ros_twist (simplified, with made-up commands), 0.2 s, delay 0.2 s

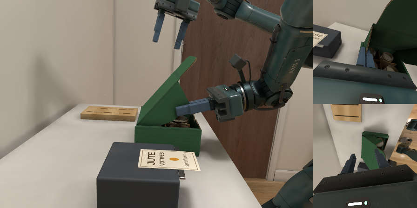R 540 -81 260, 23 9 -97, -92 -30 -24, 56. L 502 75 108, 96 2 -27, 3 -100 2, 2. Base. Camera 556 578 243, 1 -97 -24, -100 -2 5

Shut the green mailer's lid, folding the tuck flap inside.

right_twist: {linear: {x: 0.002, y: 0.170, z: -0.025}, angular: {x: 0.56, y: 0.58, z: -0.52}}
right_gripper: {position: 0.056}
left_twist: {linear: {x: 0.000, y: 0.000, z: 0.000}, angular: {x: 0.00, y: 0.00, z: 0.00}}
left_gripper: {position: 0.004}
cmd_vel: {linear: {x: 0.000, y: 0.000}, angular: {z: 0.00}}
